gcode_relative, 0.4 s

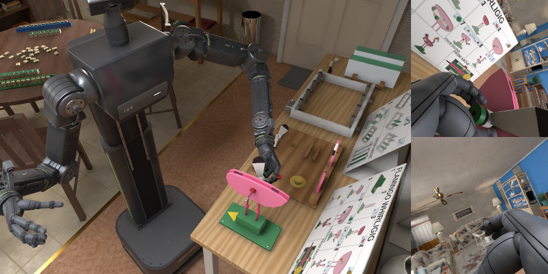R 346 -409 384, 67 70 -24, 73 -58 35, 81, tips 13 -10 103, 18 89 104, 3 90 105, -11 90 102, -24 88 86. L 532 129 223, 21 -98 2, -85 -17 50, 34, tips 13 -16 104, 20 -62 105, 5 -63 105, -8 -34 53, -18 -34 49. Base. Camera 868 -386 981, -54 47 -70, 68 73 -4

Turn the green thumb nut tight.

T1 G91 G1 X-0.1 Y-0.3 Z-0.1
T2 G91 G1 X-0.2 Y2.1 Z-1.4 A-8.3 B32.9 C-2.4 S34.7
T2 M100 (ring) 0.0 0.1 2.2
